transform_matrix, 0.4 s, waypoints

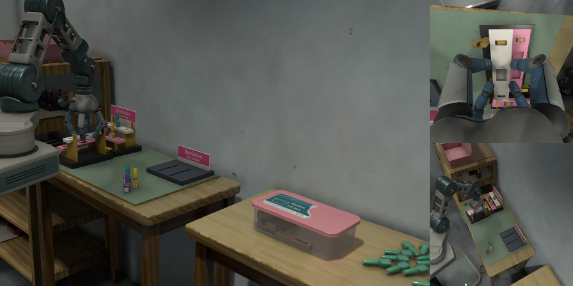R 530 155 117, -1 0 -100, 84 54 0, 55, tips 0 -37 157, 36 0 157, 0 37 157, -36 0 157. Camera -843 -1136 635, 85 45 -28, 48 -88 4
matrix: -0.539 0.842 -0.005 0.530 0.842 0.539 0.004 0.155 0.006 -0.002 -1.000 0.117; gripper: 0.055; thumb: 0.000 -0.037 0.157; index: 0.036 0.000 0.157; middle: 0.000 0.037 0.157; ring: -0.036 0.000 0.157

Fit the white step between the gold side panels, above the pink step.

matrix: -0.539 0.842 -0.004 0.530 0.842 0.539 0.004 0.155 0.006 -0.001 -1.000 0.110; gripper: 0.040; thumb: 0.000 -0.027 0.154; index: 0.020 0.000 0.152; middle: 0.000 0.022 0.152; ring: -0.020 0.000 0.152
